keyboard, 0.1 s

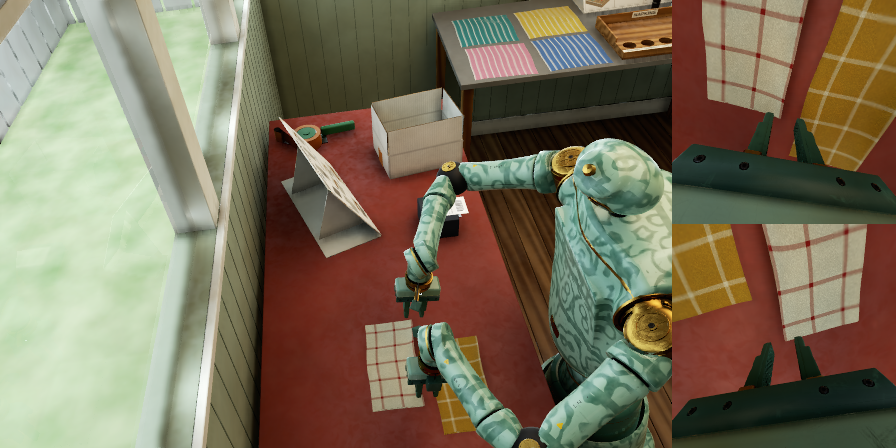R 69 1301 973, -11 99 -1, -99 -11 -5, 30. L 78 1303 737, -10 99 1, 99 10 6, 30. Base. Camera 1353, -8 70 71, 99 11 0

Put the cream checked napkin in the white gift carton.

R> a1 r4 s4 q4 l1 z3 L> d3 r4 w1 q3 l1 z3
